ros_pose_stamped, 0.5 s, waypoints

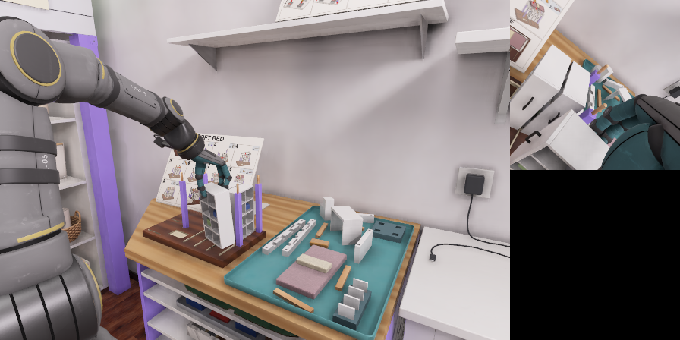R 495 135 198, 1 -1 -100, 93 -36 2, 31, tips 13 15 105, 20 60 106, 5 59 105. Base. Camera -45 -349 438, 80 54 -26, 55 -83 -2
pose: {position: {x: 0.4949, y: 0.1346, z: 0.1980}, orientation: {x: 0.824, y: 0.567, z: 0.003, w: 0.008}}
gripper: {position: 0.0312}
thumb: {thumb_x: 0.0126, thumb_y: 0.0154, thumb_z: 0.1050}
index: {index_x: 0.0203, index_y: 0.0598, index_z: 0.1057}
middle: {middle_x: 0.0053, middle_y: 0.0586, middle_z: 0.1047}
base: {forward: 0.0000, left: 0.0000, turn_left: 0.000}

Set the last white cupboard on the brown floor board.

pose: {position: {x: 0.4999, y: 0.1680, z: 0.1981}, orientation: {x: 0.604, y: 0.797, z: 0.010, w: 0.012}}
gripper: {position: 0.0286}
thumb: {thumb_x: 0.0127, thumb_y: 0.0174, thumb_z: 0.1049}
index: {index_x: 0.0202, index_y: 0.0583, index_z: 0.1055}
middle: {middle_x: 0.0053, middle_y: 0.0584, middle_z: 0.1046}
base: {forward: -0.0002, left: 0.0000, turn_left: 0.000}
